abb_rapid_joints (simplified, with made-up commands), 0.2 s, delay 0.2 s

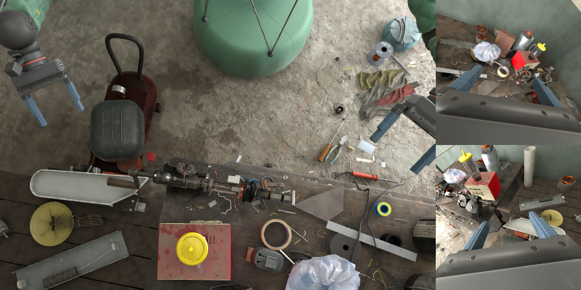R joints 15 49 3 120 -111 69 -8, 740 -412 686, 69 46 -55, 56 -83 0, 86. L joints 16 43 9 128 -118 71 16, 708 376 755, 79 -45 -42, -37 -89 25, 110. Torso joints 310. Camera 927 19 1501, -21 -4 -98, -18 98 0
T_ROB_R: MoveAbsJ [15.3,49.5,3.3,119.7,-110.9,68.9,-7.9], v10, fine, tool0;
T_ROB_R: g_MoveTo 86.0;
T_ROB_L: MoveAbsJ [15.9,43.4,8.5,128.5,-117.8,70.8,16.2], v10, fine, tool0;
T_ROB_L: g_MoveTo 110.0;
Set_torso [310.2];

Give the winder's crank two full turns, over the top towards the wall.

T_ROB_R: MoveAbsJ [17.2,48.9,-2.2,115.8,-108.1,65.8,-27.7], v150, fine, tool0;
T_ROB_R: g_MoveTo 77.0;
